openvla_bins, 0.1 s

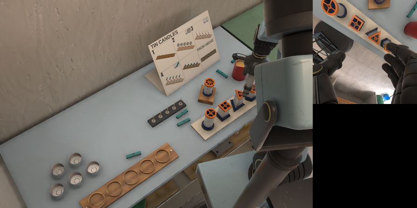R 415 -95 1408, 0 58 81, 38 -75 54, 96, tips 0 -60 176, 30 59 178, 0 59 178, -30 59 178. Base. Camera 1349, 0 -58 -81

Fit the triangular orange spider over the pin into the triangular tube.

128 136 119 128 128 128 167 128 128 128 128 128 128 128 128 128 128 128 128 128 128 128
